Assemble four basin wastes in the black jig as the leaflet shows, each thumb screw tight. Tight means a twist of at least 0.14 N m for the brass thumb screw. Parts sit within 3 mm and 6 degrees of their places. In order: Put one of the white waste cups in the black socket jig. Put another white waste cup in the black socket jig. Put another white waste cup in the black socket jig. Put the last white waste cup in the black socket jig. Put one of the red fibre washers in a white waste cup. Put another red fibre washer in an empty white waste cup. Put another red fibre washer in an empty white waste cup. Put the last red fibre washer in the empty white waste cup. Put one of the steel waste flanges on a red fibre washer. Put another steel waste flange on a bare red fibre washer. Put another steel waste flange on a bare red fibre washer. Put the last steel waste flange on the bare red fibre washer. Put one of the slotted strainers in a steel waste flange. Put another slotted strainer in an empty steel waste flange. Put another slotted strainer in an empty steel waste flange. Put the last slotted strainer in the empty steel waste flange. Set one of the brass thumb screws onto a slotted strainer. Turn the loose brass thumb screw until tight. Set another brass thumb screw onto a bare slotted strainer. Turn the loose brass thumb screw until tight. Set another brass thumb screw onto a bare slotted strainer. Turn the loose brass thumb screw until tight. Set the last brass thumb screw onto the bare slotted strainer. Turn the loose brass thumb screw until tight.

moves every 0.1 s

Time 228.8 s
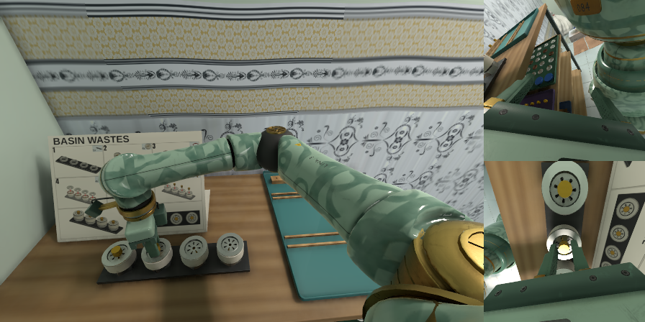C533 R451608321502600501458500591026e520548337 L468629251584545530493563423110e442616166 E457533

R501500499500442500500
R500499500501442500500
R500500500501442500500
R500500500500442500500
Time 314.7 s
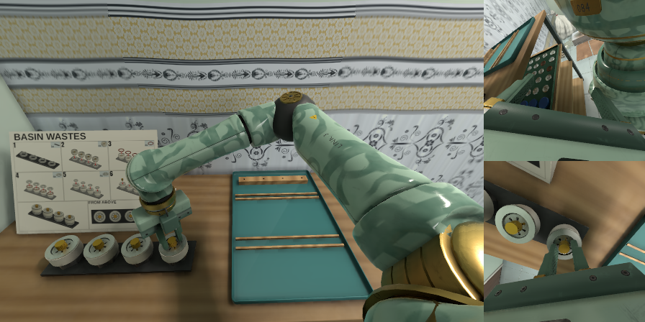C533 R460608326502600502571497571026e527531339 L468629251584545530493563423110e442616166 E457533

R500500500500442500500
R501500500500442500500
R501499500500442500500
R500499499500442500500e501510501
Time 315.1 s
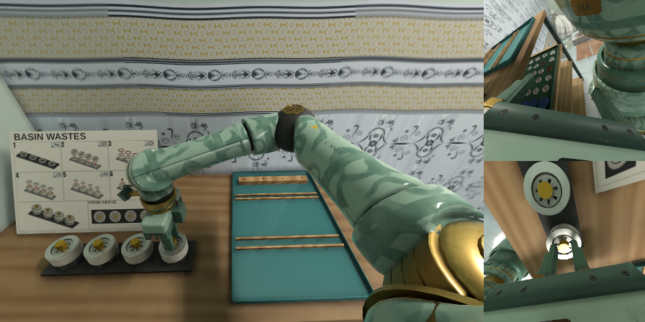C533 R460608326502600501501499600026e529538340 L468629251584545530493563423110e442616166 E457533

R500500499501442500500
R500500500501442500500
R500500500500442500500
R500500500500442500500
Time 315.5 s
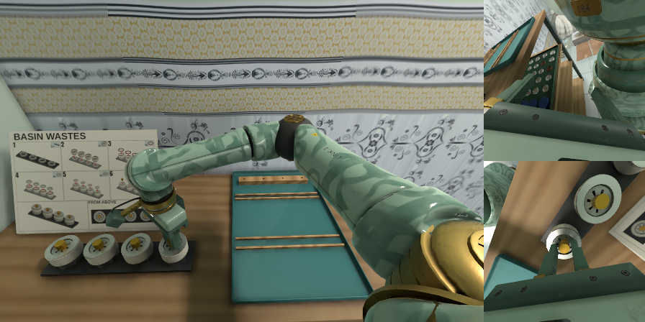C533 R460608325502600501423501564026e529543340 L468629251584545530493563423110e442616166 E457533

R500500500500442500500
R501500499500442500500
R501500499500442500500
R500499499501442500500
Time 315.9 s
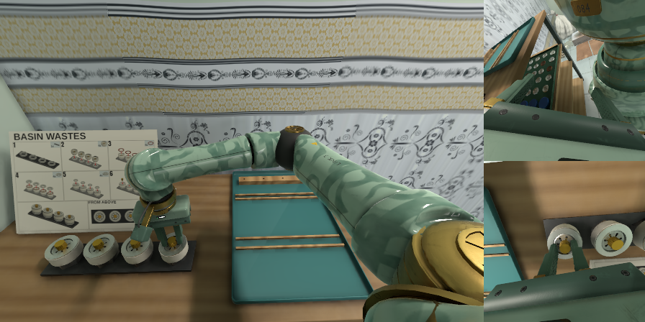C533 R460608325502600501402502481026e530549340 L468629251584545530493563423110e442616166 E457533

R500499500500442500500
R500500500500442500500
R500500500500442500500
R500500499500442500500
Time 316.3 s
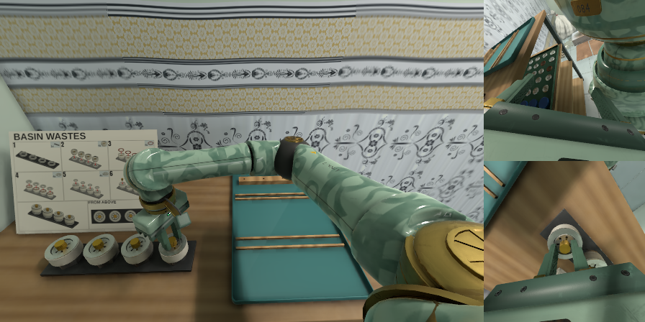C533 R460608325503600501462502407026e530554339 L468629251584545530493563423110e442616166 E457533

R500500499500442500500
R501500500500446500484
R501499500500467500500
R500499500500488500500
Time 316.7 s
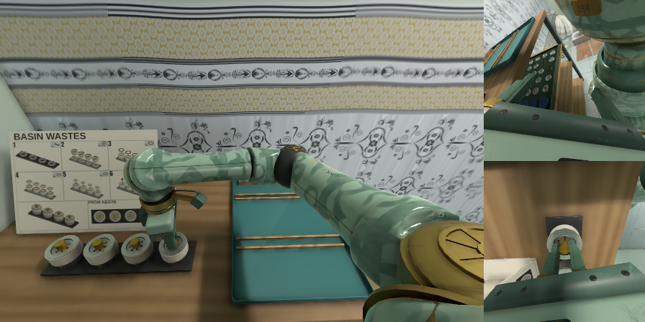C533 R460608325503600501524501403019e530559338 L468629251584545530493563423110e442616166 E457533

hold
R500499500500505500500
R500499500500525500500
R501499500500547500500
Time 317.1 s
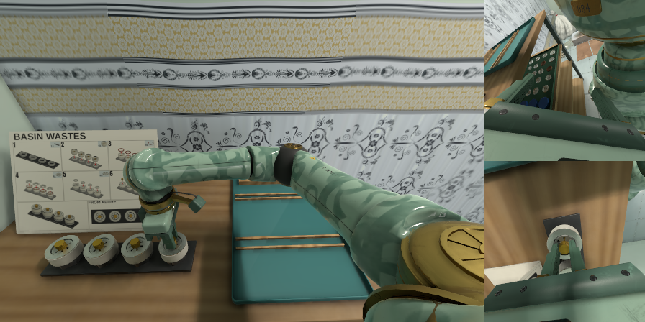C533 R460608325503600501499501400019e529558338 L468629251584545530493563423110e442616166 E457533

R501499500501557500500
R500500500501558500500
R500499500501558500500
R501499500501558500500
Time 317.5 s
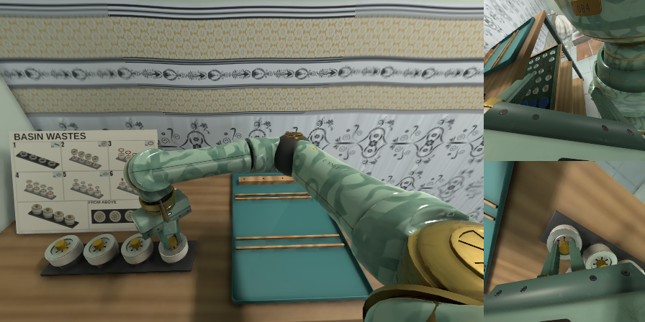C533 R460608325502600501422503438019e530552339 L468629251584545530493563423110e442616166 E457533

R501499501501558500500
R501499501500558500500
R501499501500558500500
R500499500501558500500
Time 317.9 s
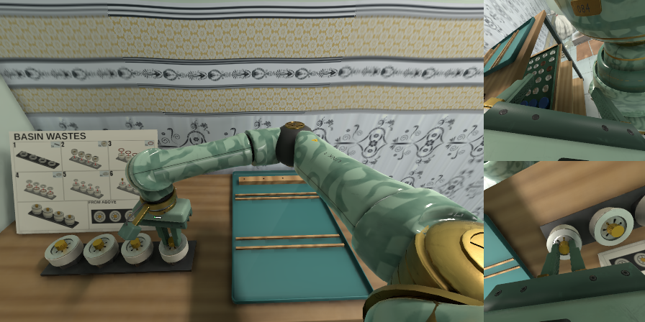C533 R460608325502600501401502510019e530546340 L468629251584545530493563423110e442616166 E457533

R500500500501558499500
R501500500500558499500
R501499500500559500500
R501499500500559500500
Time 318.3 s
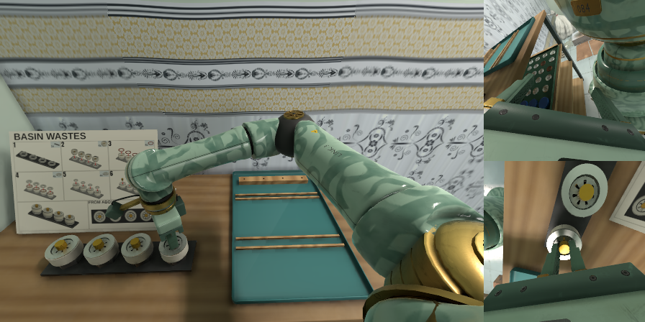C533 R460608325502600501455500589019e529541340 L468629251584545530493563423110e442616166 E457533

R501500500500558499500
R501500500500558499500
R501500500501558500500
R501500500501558500500
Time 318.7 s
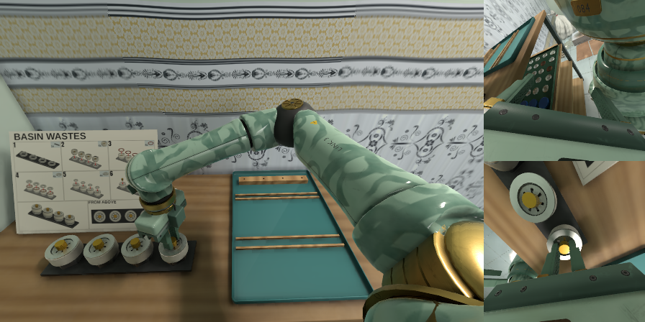C533 R460608325502600502540498592019e528535340 L468629251584545530493563423110e442616166 E457533

R501500500500558499500
R501500500500556499500
R501499500500541500500
R501499500500524500500
